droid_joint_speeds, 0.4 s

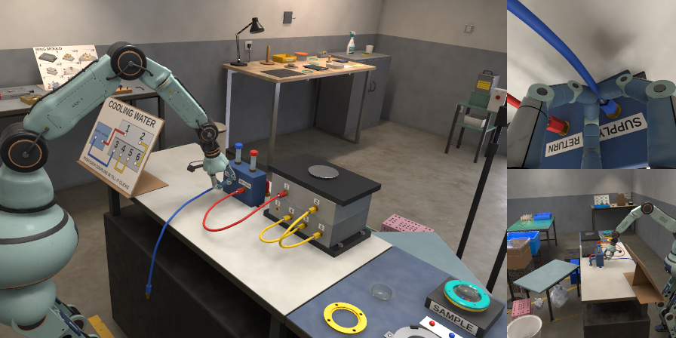R joints 14 40 93 12 24 -54, 594 -136 902, 30 -2 -95, 82 51 25, 2, tips 0 -1 133, 14 10 132, -8 5 132. Torso joints 298. Base. Camera -312 -1240 1612, 64 66 -40, 74 -67 7

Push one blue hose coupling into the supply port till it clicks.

[0.00, 0.00, 0.00, 0.00, 0.00, 0.00, 0.90, 0.000, 0.000, 0.000, 0.000, 0.000, 0.000, 0.000, 0.000, 0.000, 0.000, 0.000, 0.000, 0.000]
